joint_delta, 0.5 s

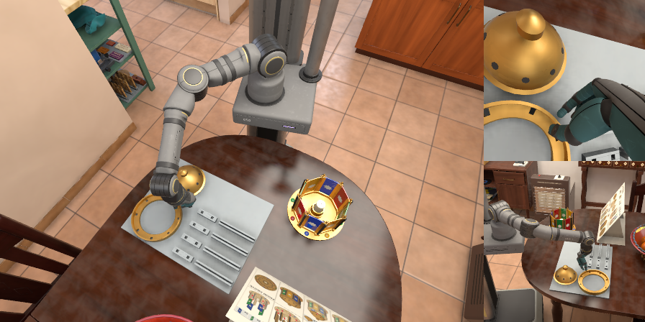R joints 55 86 69 64 -71 77 -116, 523 -207 51, 25 -44 -86, -46 73 -51, 6, tips 12 26 104, 13 52 105, 5 36 63. Torso joints 582. Base. Camera 776 93 918, -48 -13 -87, -22 97 -2

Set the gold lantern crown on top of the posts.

R488526480476493475490501t500500500i500500500m500500499
